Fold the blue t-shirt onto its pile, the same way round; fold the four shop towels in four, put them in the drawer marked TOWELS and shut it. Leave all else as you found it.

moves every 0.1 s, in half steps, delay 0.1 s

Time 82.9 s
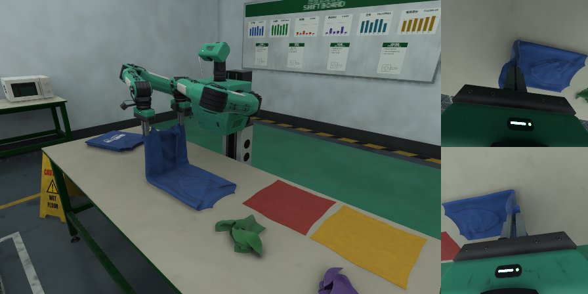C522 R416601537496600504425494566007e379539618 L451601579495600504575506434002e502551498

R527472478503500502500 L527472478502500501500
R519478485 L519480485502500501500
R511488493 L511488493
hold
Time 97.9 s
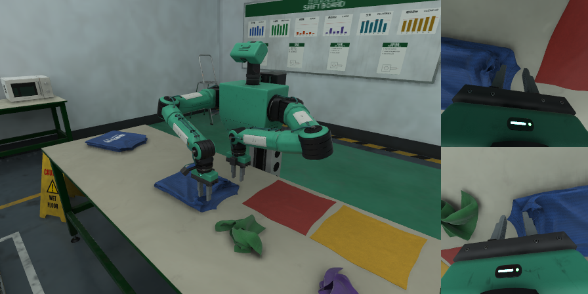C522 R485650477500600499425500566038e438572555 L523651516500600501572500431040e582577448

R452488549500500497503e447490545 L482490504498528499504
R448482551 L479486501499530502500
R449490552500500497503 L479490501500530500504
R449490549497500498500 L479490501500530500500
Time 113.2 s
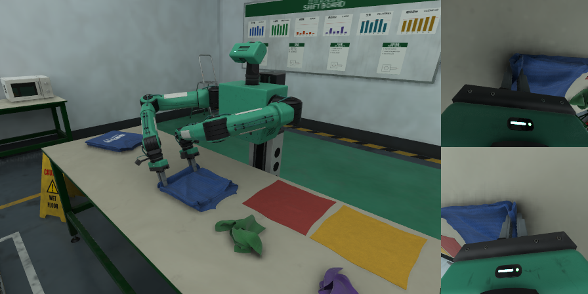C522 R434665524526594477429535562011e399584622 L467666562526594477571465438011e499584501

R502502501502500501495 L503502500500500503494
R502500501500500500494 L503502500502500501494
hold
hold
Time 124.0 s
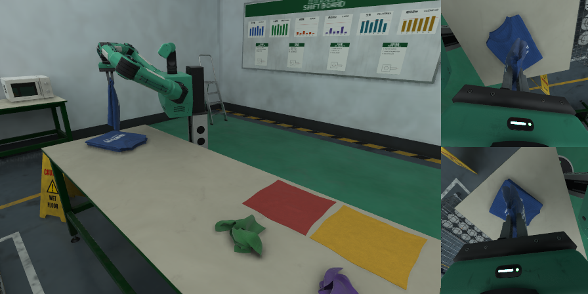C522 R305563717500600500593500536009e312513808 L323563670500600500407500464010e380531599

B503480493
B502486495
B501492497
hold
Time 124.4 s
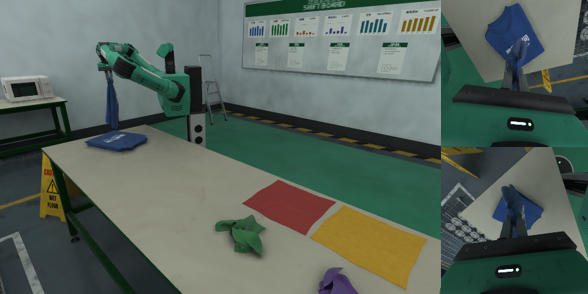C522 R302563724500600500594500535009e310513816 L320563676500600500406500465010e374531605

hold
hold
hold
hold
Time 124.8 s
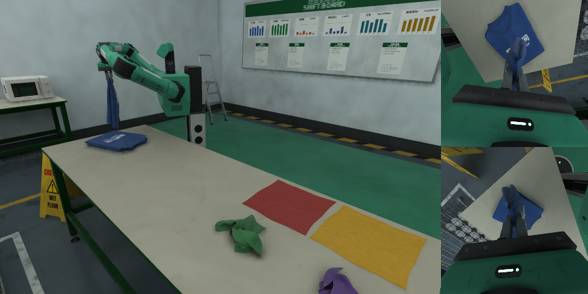C522 R302563723500600500594500535009e310513816 L320563676499600500406500465010e374531605

hold
hold
hold
hold
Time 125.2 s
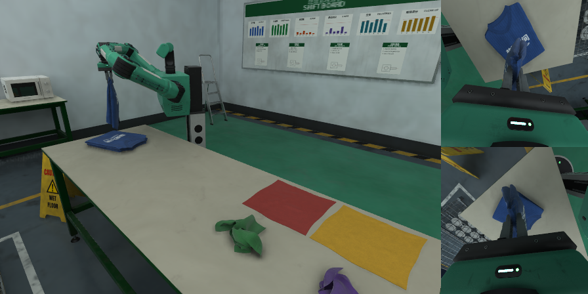C522 R302563723500600500594500535009e310513816 L320563676500600500406500465010e374531605

hold
hold
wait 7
R504498499 L504498499
R512498492500504500500 L508498490500504500500
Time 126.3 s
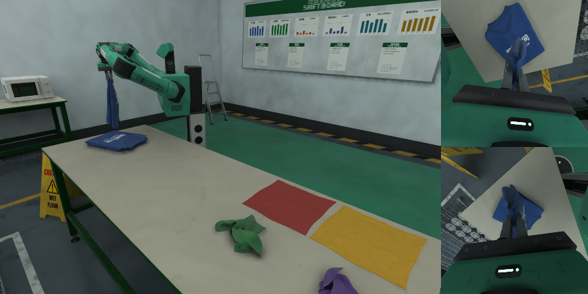C522 R302563723500600500594500535009e310513816 L320563676500600500406500465010e374531605

R524498483500508500500 L513498478500508500500
R537498471500510500500 L520498465500510500500
R547498465500512500500 L526498457500512500500e539502474
R551498462500514500500e512476462 L527498453500514500500e549492472
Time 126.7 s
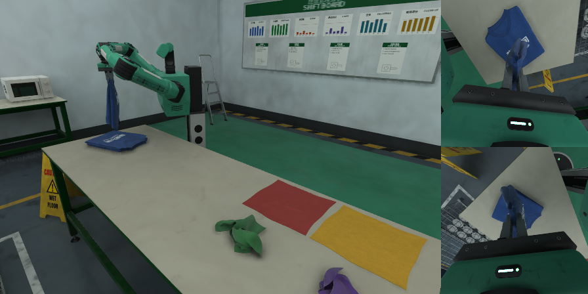C522 R309563718500600500596500529009e311511811 L323563669500600500404500472010e380533601

R553496464500516500500e515474460 L527496453500514500500e545500473
R552496466500516500500e514478462 L526496457500514500500e537512473
R550498466498516500500e514480462 L525498458500516500500
R550500466498514500500e514480462 L527498463500516500500
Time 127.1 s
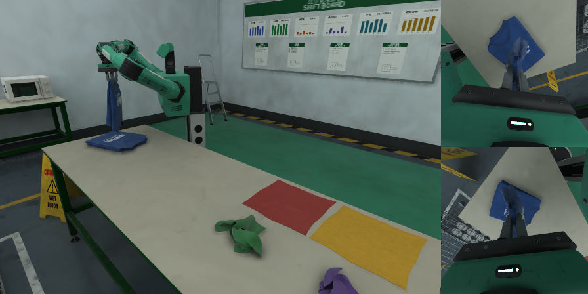C522 R319563711500600500598500519009e315505803 L328563660500600500402500481010e389534595

R552498468500514500500 L528498465498514500500e537504481
R554498469500514500500 L528498467498514500500e542496485
R554496469500516500500 L527496469500514500500e538502484
R552498470500516500500 L528498473500516500500
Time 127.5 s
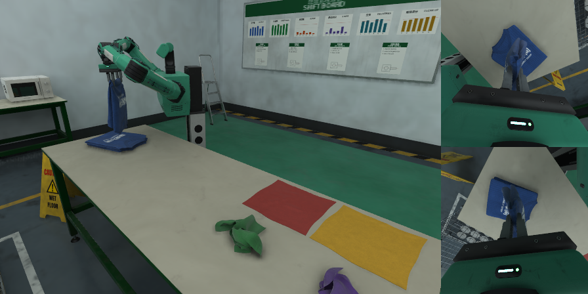C522 R331563702500600501600500507009e320500794 L334563652500600500400500492010e398534591

R552498470498516500500 L528498475500516500500
R553500473498516500500 L527498477500516500500
R555500475500516500500e528482463 L529498480500516500500
R558500478500518500500e525486462 L531502482500518500500
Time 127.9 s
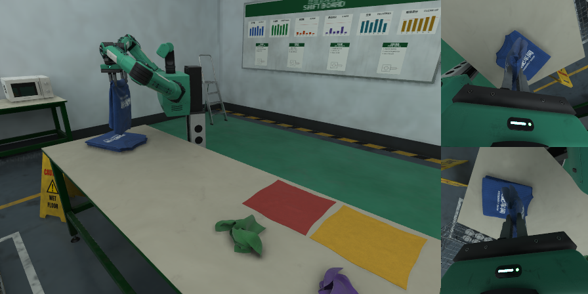C522 R342563696500600500600500496009e325496787 L340563646500600500400500504010e404538587

R560502478500518500500e506500462 L531502482500518500500
R560504480498518500500e506500462 L528504484498518500500
R557506482498518500500e506502462 L524506485498518500500
R559506482500518500500e502506462 L525506487500518500500
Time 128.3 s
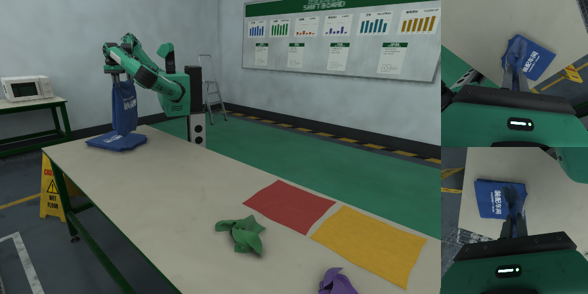C522 R353564691500600500599500484009e328495779 L345564642500600500401500516010e409542584

R557508484500518498500e510502461 L527508488500518500500
R555512483500518498500 L525510487500518500500
R552514485500516500500e514498464 L525512489500516500500
R546520487500514500500e500510463 L522518493500514500500
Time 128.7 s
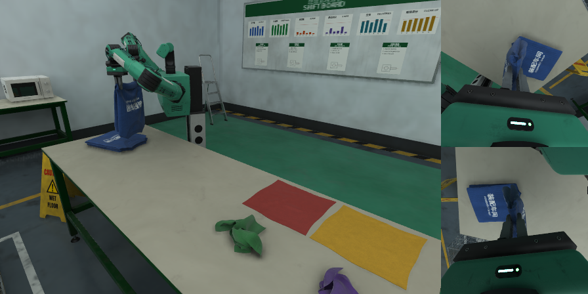C522 R365567687500600501596500472009e331495771 L351567639500600500404500528010e415546582

R537526490498512500500e499512467 L519526496500510500500
R528526494498508500500e506506475 L515526497500508500500
R521518496500506500500 L510518500500506500500
R512508501 L508508502500504500500
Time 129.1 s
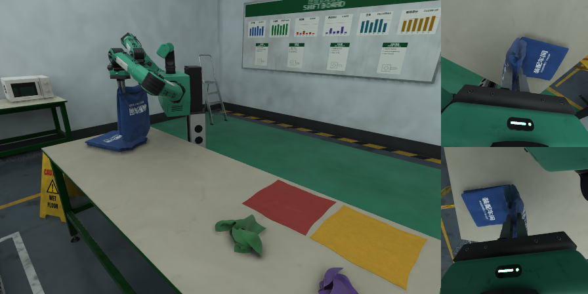C522 R372573684500600500594500465009e332496766 L354573637500600500406500535010e419549580

hold
hold
hold
hold
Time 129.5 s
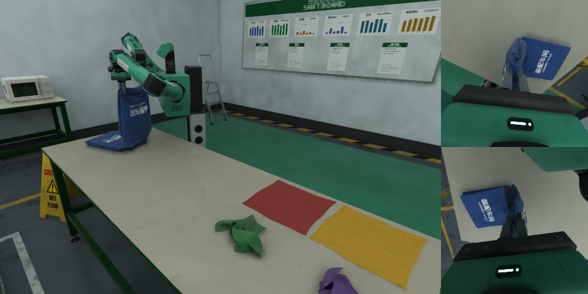C522 R373573684500600500593500464009e332496765 L355573637500600500407500536010e419550580

hold
R503498507 L501496506
L500496508
hold
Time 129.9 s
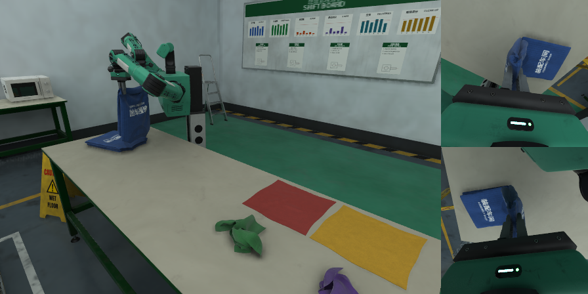C522 R373573685500600500593500464009e332496766 L355573638500600500407500536010e418549580

hold
hold
hold
hold
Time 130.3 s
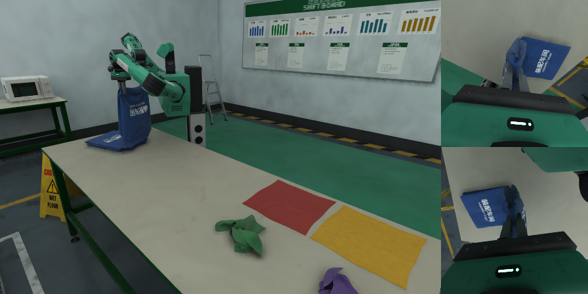C522 R373573685500600500593500464009e332496766 L355573638500600500407500536010e418549580

hold
hold
hold
hold
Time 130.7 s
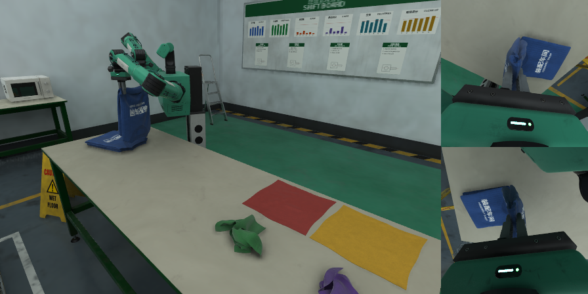C522 R373573685500600500593500464009e332496766 L355573638500600500407500536010e418549580

hold
hold
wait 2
R499508506 L499508506
R496518507 L496518507
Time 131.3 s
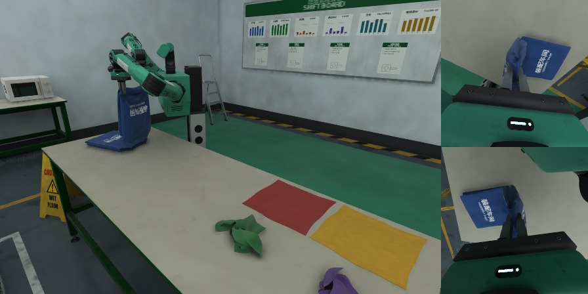C522 R372574685500600500593500464009e332496766 L354574638500600500407500536010e418550580

R490528510 L492528510
R485534513 L487532514e489502502
R480534516498500498500 L480532516498500498500
R478530518497500495500e475514513 L476530517
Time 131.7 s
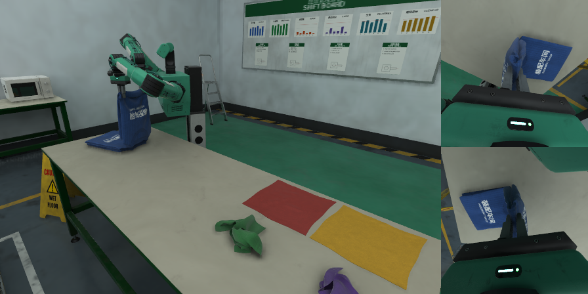C522 R369581687501600500594499465009e328498766 L351581640501600499407501536010e415550581

R472528516497502495500e474514515 L472528516499500496500
R470528516499502496500e472518514 L470528516499502496500
R468526516499500496500e470520516 L468526514499502496500
R466526515497500495500 L466526513499500496500
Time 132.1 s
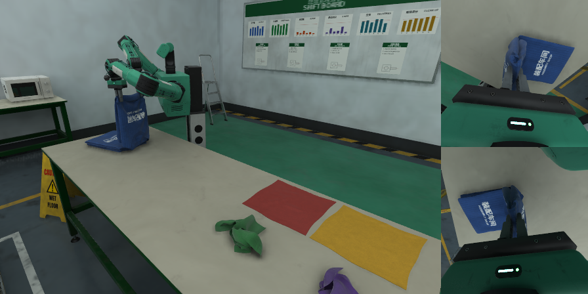C522 R362588690505600499593495465009e323502770 L344588643505600499407505536010e408550582

R466526513 L466524515497500497500
R468528516499502496500 L468526517497500497500
R470528516497502495500 L470526516497500495500
R470528514497500493500 L470526514497500493500
